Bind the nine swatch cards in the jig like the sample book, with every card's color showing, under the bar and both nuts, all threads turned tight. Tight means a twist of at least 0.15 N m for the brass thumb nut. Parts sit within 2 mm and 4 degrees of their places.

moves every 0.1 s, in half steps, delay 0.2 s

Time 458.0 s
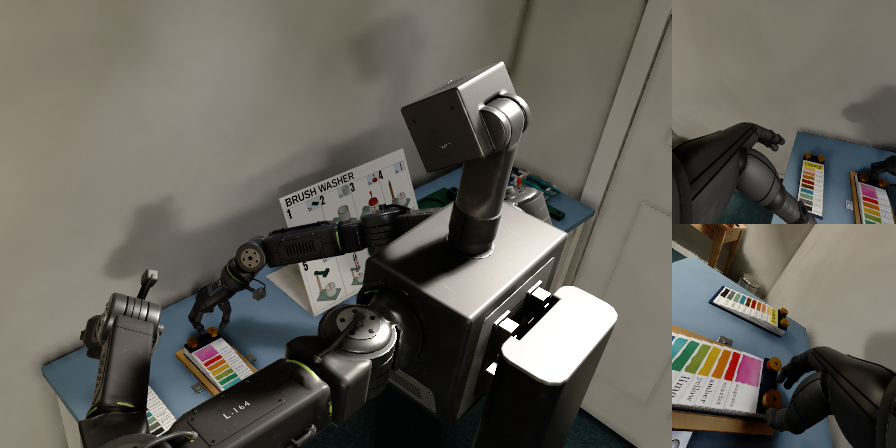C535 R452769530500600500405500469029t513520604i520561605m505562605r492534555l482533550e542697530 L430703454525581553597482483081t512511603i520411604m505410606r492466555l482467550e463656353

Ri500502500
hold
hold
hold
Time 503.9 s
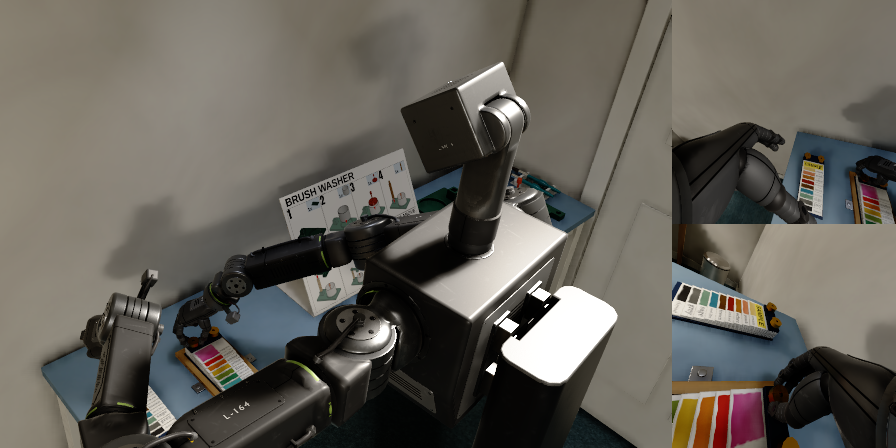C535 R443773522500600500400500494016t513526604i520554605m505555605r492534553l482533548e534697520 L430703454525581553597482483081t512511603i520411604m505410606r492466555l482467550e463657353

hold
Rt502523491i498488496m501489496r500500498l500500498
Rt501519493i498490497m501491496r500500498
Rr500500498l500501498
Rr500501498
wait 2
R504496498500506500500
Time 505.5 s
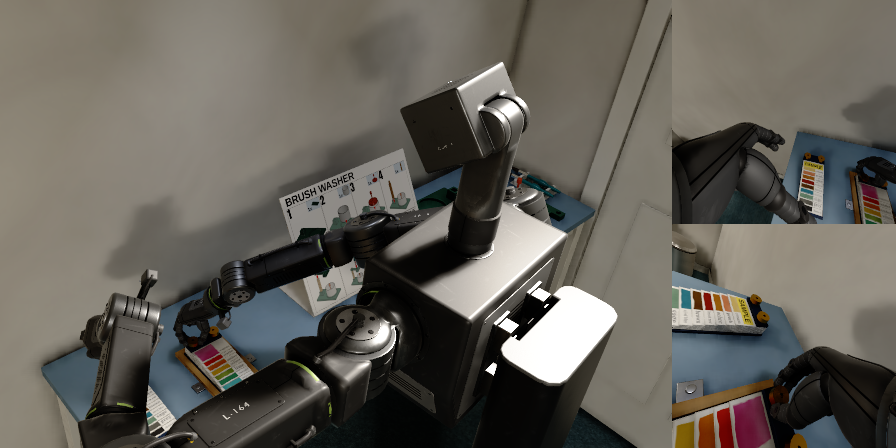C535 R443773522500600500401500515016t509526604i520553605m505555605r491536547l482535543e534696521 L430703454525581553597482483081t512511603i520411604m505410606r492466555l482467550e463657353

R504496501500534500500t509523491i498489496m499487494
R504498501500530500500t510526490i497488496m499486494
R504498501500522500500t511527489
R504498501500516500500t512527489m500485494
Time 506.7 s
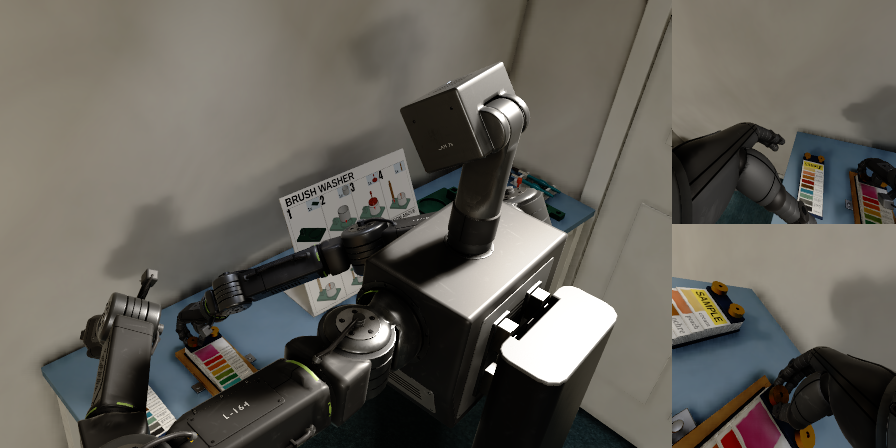C535 R443773522500600500414500550014t507527604i520553605m505554605r491536547l482535543e533697517 L430703454525581553597482483081t512511603i520411604m505410606r492466555l482467550e463657353

R504496498502512501500
R503496500500512500500t517527488
R503496500500512500500
R501496498500512500500
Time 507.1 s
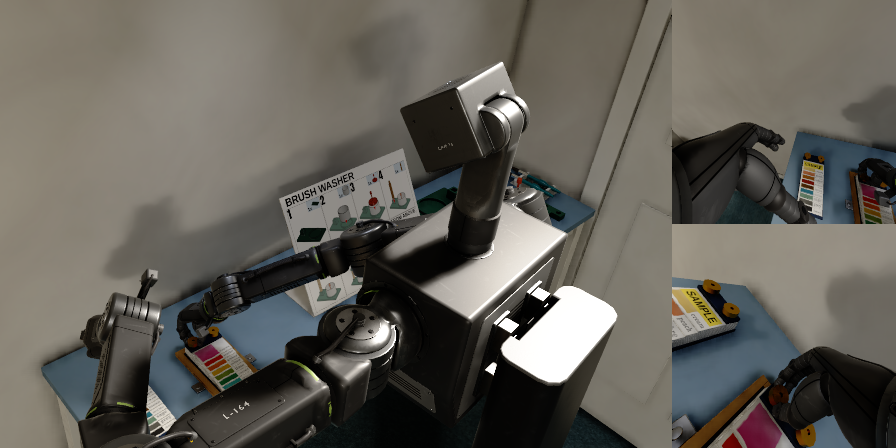C535 R443773522500600500416500555014t507527604i520553605m505554605r491536547l482535543e532697516 L430703454525581553597482483081t512511603i520411604m505410606r492466555l482467550e463657353

R503498500500498500500
R504498501500496500500
Rt517527487i498484494
hold
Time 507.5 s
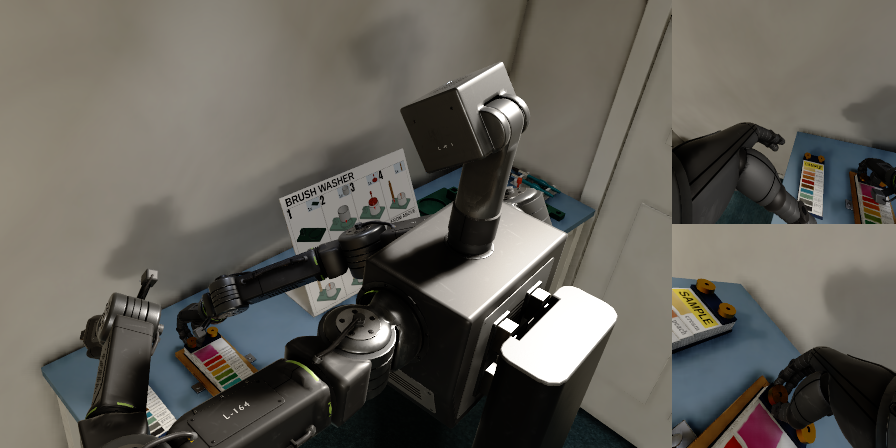C535 R443773522500600500418500558015t509526604i520554605m505554605r491536547l482535543e531697515 L430703454525581553597482483081t512511603i520411604m505410606r492466555l482467550e463657353

hold
hold
Rt508515495i497490497m500496498
R502498497t499501500i499498500m500503501
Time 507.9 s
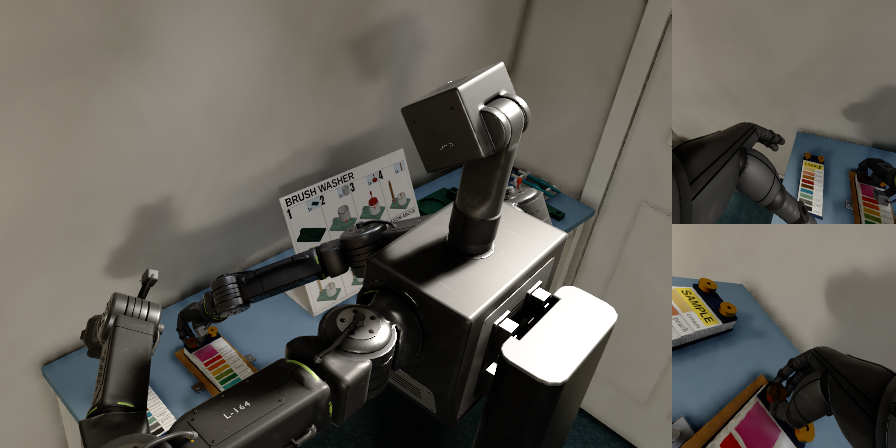C535 R443773522500600500418500557013t512527604i522555606m504550603r491536547l482535543e532698516 L430703454524581553597482483081t512511603i520411604m505410606r492466555l482467550e463657353

Rt498498500i499499499m500504501
Rt499498500i499500500m500504501
Rt501497500i499501500m500504501
Rt501497500i500502500m501504501
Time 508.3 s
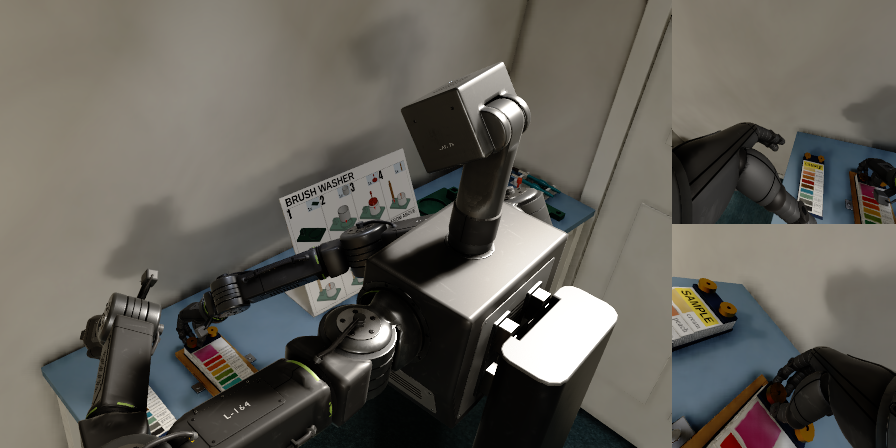C535 R443773522500600500418500557016t510525604i522556606m504552604r491536547l482535543e532698516 L430703454525581553597482483081t512511603i520411604m505410606r492466555l482467550e463657353

Rt502491500i499507499m501509500r500500501l500500501
Rt502493500i499505499m501510500r500498505l501498504
Rm501507500r500499504l500499503
Rt501499500m500500501r500499506l501498504
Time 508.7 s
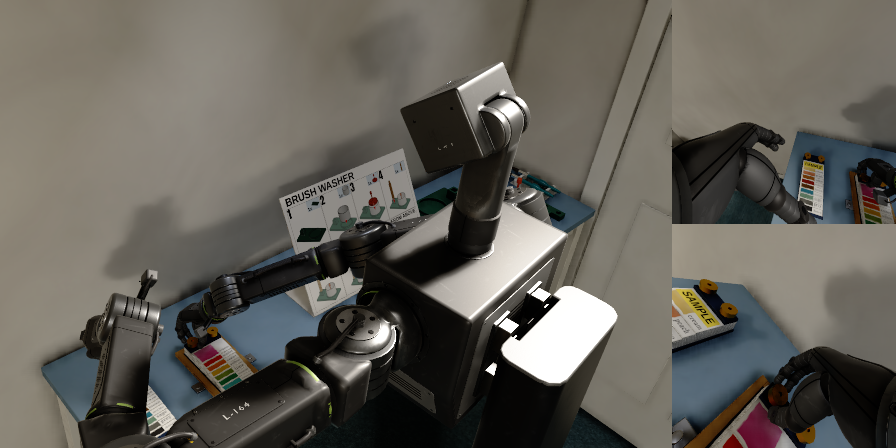C535 R443773522500600500418500557028t511519604i521560605m505559605r491536547l481535543e532698515 L430703454525581553597482483081t512511603i520411604m505410606r492466555l482467550e463657353

Ri499500500r500499504l500500503
Rr500499504
Rm500499500r500500502l500500501
Rr500500501l501499502
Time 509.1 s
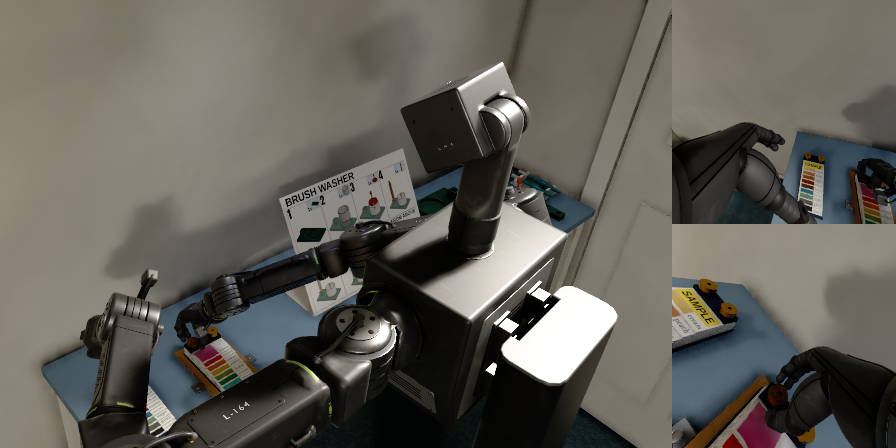C535 R443773522500600500418500557033t512516604i520562605m505563605r491534553l482533548e532698515 L430703454524581553597482483081t512511603i520411604m505410606r492466555l482467550e463657353

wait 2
Rt500498500i500502500m500503500
hold
Rm500502500
R503496500
R503488500
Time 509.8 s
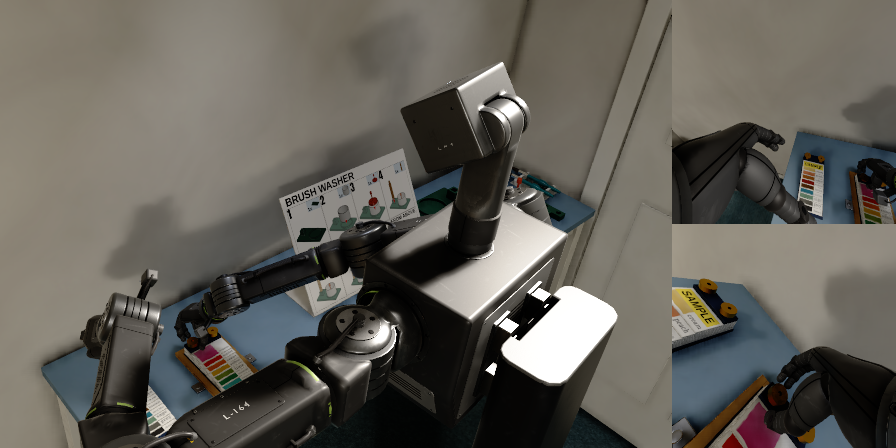C535 R443773522500600500418500557036t512515604i520564605m505564605r491534555l482533550e532698516 L430703454525581553597482483081t512511603i520411604m505410606r492466555l482467550e463657353

R503478500
R504462501
R504448501
R504434501
R503426500
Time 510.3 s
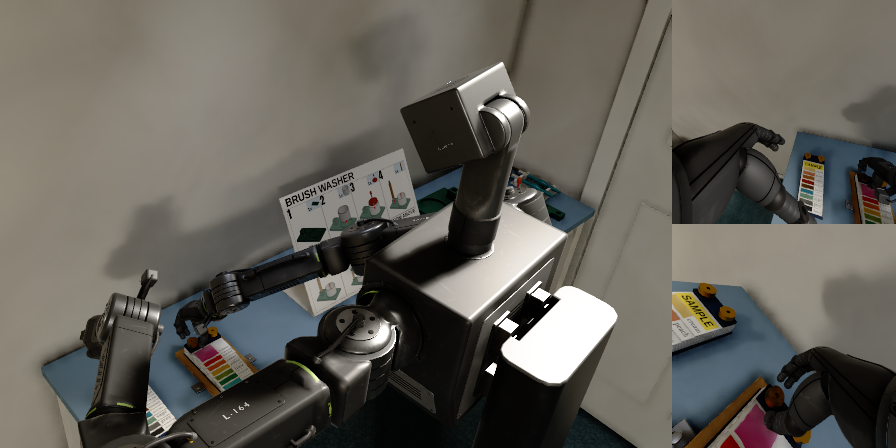C535 R443770522500600500418500557036t512515604i520564605m505564605r491534555l482533550e532697518 L430703454525581553597482483081t512511603i520411604m505410606r492466555l482467550e463657353

R503424500
R503430500e503470530
R503444500e502472524
R503458500
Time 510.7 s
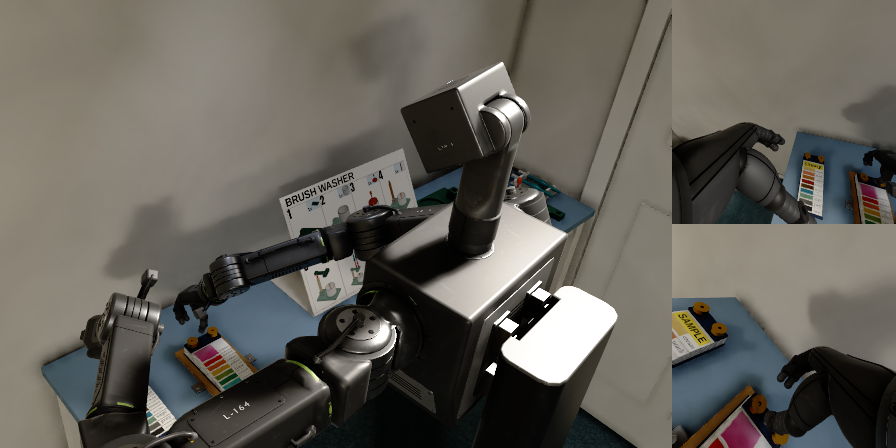C535 R443759522500600500418500557036t512515604i520564605m505564605r491534555l482533550e534693524 L430703454525581553597482483081t512511603i520411604m505410606r492466555l482467550e463657353

R504474501
hold
R504494501
hold
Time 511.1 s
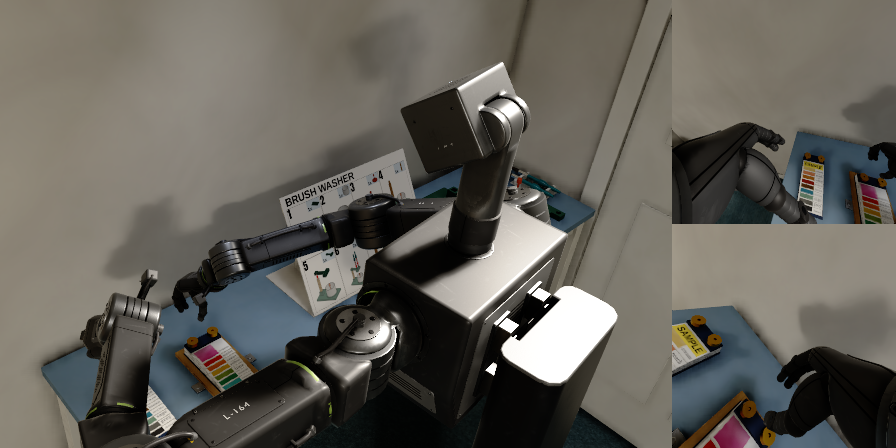C535 R443751522500600500418500557036t512515604i520564605m505564605r491534555l482533550e535690528 L430703454525581553597482483081t512511603i520411604m505410606r492466555l482467550e463657353

hold
hold
hold
hold
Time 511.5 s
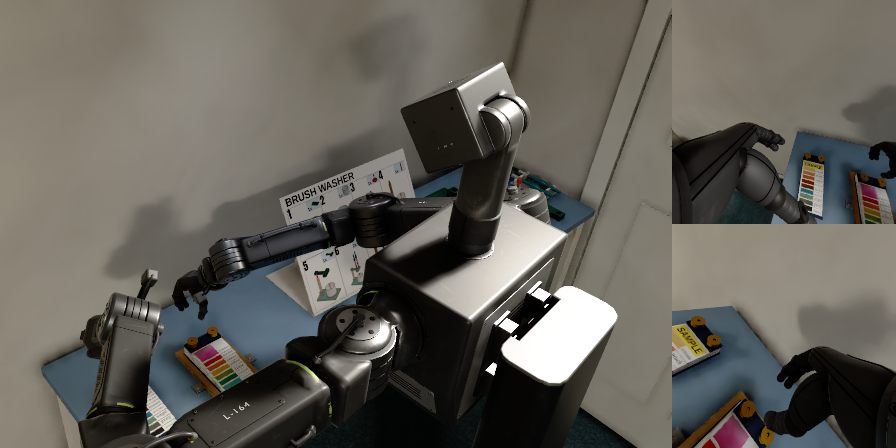C535 R443750522500600500418500557036t512515604i520564605m505564605r491534555l482533550e535689528 L430703454525581553597482483081t512511603i520411604m505410606r492466555l482467550e463657353

hold
hold
hold
hold
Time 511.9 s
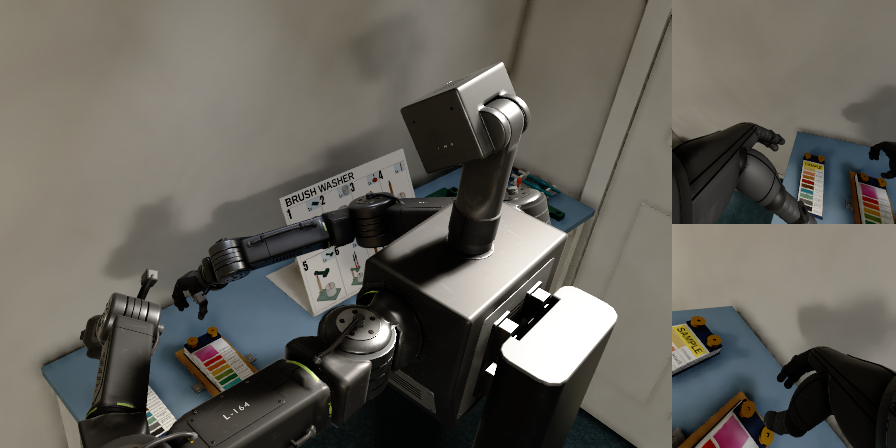C535 R443750522500600500418500557036t512515604i520564605m505564605r491534555l482533550e535689528 L430703454525581553597482483081t512511603i520411604m505410606r492466555l482467550e463657353

done
